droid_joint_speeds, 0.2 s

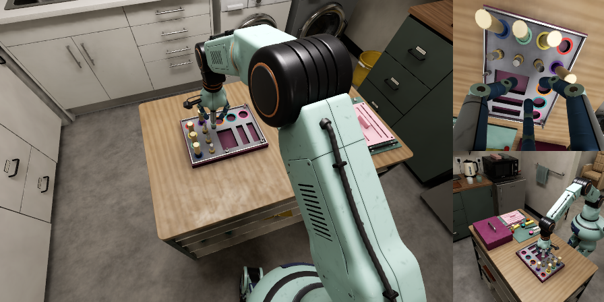R joints -31 49 70 0 58 22, 526 326 101, -4 3 -100, 99 15 -3, 43, tips 0 -30 147, 25 14 147, -25 14 147. Torso joints 313. Base. Head 7 59. Camera 37 219 700, 52 6 -85, 12 -99 0

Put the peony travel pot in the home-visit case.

[0.29, -0.29, 0.52, -0.03, -0.20, -1.07, 0.68, 0.000, 0.000, 0.000, 0.000, 0.000, 0.000, 0.000, 0.000, 0.000, 0.000, 0.000, 0.000, 0.00, 0.00, 0.00]
